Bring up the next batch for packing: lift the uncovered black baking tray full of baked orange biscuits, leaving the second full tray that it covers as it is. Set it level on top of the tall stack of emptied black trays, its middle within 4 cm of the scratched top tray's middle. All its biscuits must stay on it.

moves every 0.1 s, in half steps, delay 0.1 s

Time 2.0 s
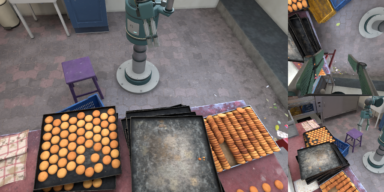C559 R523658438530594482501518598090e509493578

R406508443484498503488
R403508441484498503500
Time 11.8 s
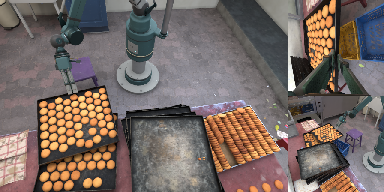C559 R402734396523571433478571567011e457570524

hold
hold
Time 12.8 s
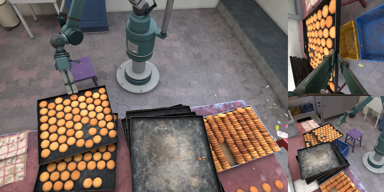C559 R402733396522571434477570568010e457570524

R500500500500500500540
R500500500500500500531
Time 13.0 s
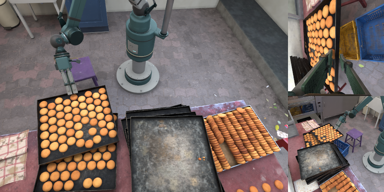C559 R401733396522571433477571567039e457570524

hold
hold
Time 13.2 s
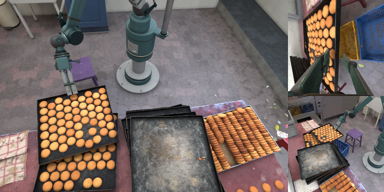C559 R402733396522571433477570567051e457570524

hold
hold
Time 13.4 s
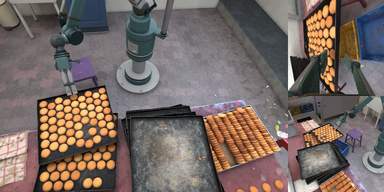C559 R401733396522571433477571567070e457570524

hold
R500502500496500498500
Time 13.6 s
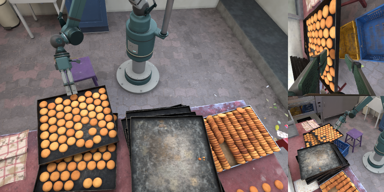C559 R401733396522571433477571567070e457570524

R500504500490502497500
R500506498481502493500
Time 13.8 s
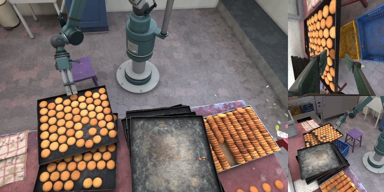C559 R401734396523569431478572565070e457570524

R503506492471500490500
R504508478465500489500
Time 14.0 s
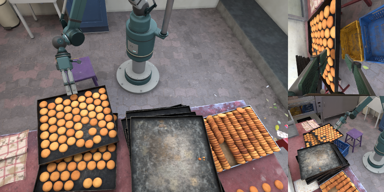C559 R402734395524562426481578559070e454571523

R512508467463498487500
R515510455463498487500
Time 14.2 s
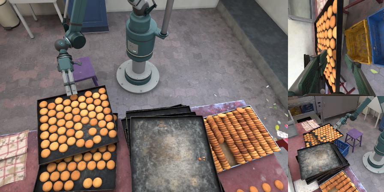C559 R403735392526551418484586548070e449575520

R518508449465498487500
R520508444465498487500
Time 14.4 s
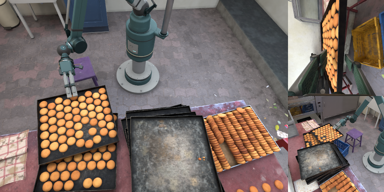C559 R404736387528537412488593535070e443582514

R520508444463498487500
R518508445463498489500
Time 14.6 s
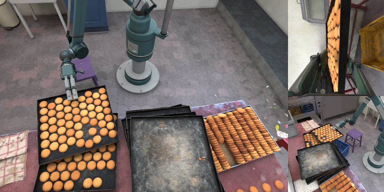C559 R407737381530524408493597523070e438589507

R516506449465498489500
R515504457475498492500
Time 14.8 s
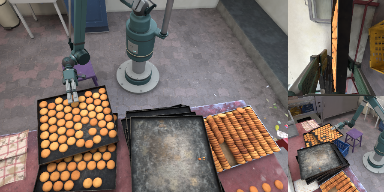C559 R409737375531510405496599509070e433598499

R511504465486500495460
R508500477494500498460
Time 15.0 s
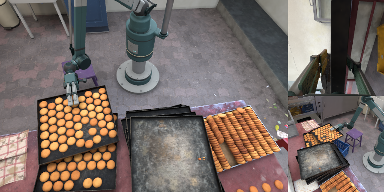C559 R410738370531502405499600501070e431605493

R503500488498500500460
hold
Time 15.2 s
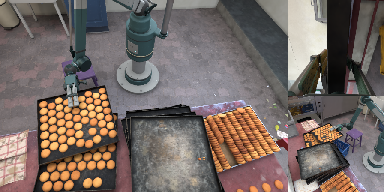C559 R411738368531500405500600500066e431608491

R500500498500500498466
R502500500
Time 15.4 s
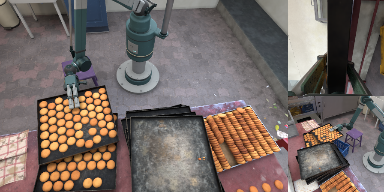C559 R411738368531500405500600500031e431608491

hold
R500500500498500500500
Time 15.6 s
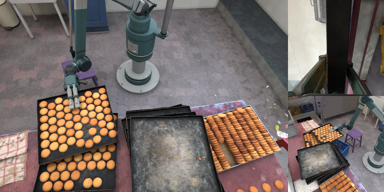C559 R411738368531499405500600500030e431608490

R500500500494500498500
R500492500488500497500
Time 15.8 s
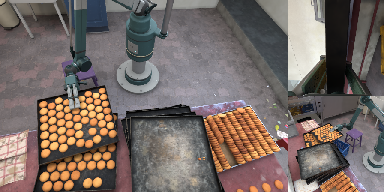C559 R411738368531499405500600499025e431608490

R500482500484500495500
R500468500481500493500
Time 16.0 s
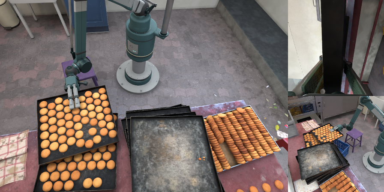C559 R411738368531494405502600494027e430611489

R500460500483500493500
R500456500486500495500
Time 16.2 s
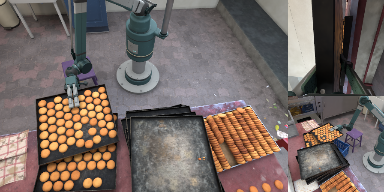C559 R411735368531489406504599489030e429612488

R500454502
R500458498
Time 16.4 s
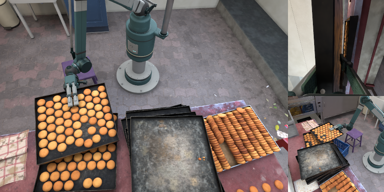C559 R411731368531488406504599488030e430610489

R502470500488500497492
R502484498
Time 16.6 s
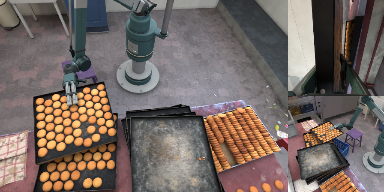C559 R411727368531489406504599490030e432607491

hold
R502492500
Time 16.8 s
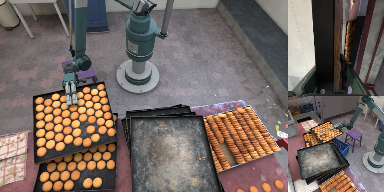C559 R411727368530488405504599488030e433606492

hold
hold
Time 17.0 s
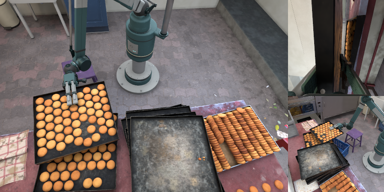C559 R411727368532488406504599489028e432606491

hold
hold
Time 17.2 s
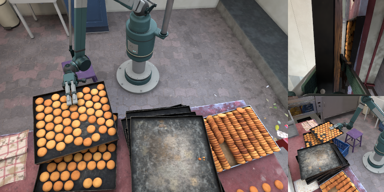C559 R411727368531488406504599489028e432606491

hold
hold
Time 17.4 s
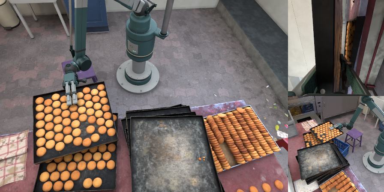C559 R411727368530488405504599488028e433606491

R502490500486498495500
hold
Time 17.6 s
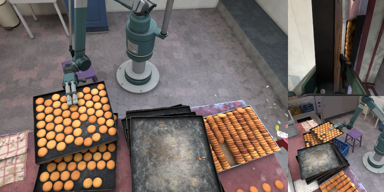C559 R411727368532488406504599489028e432606491

hold
hold
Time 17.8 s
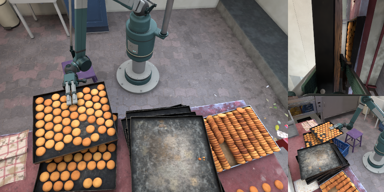C559 R411726368529486405504599487028e432607491

hold
R498486498486500497500
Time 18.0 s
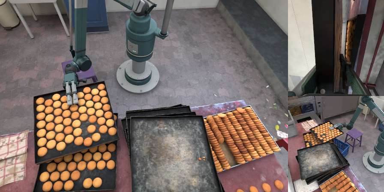C559 R411727368533487406505599488028e432606491

R500478498
R506458500
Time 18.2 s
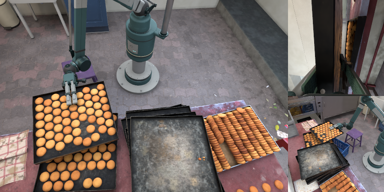C559 R410726368529486405504599487028e432606491

R504438500
R498418500
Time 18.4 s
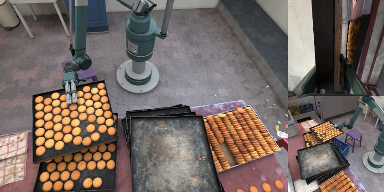C559 R412721368532487406505599488028e434604493

R498408498
R508402499
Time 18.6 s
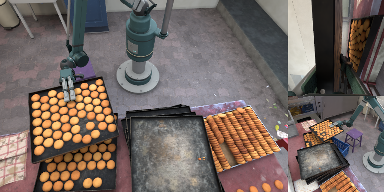C559 R410713368532488406503599489028e436598497

R518406499
R524416498
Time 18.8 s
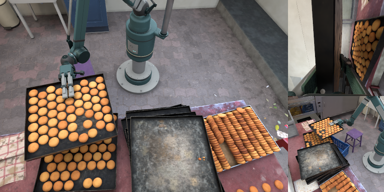C559 R412703368531488406504599489028e442590502

R534430496
R556450494
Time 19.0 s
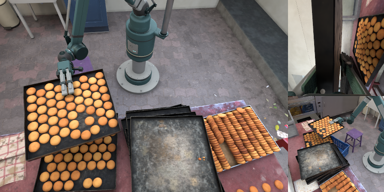C559 R414695368532488406504599489028e446585506

R576472492486496495500
R585488490
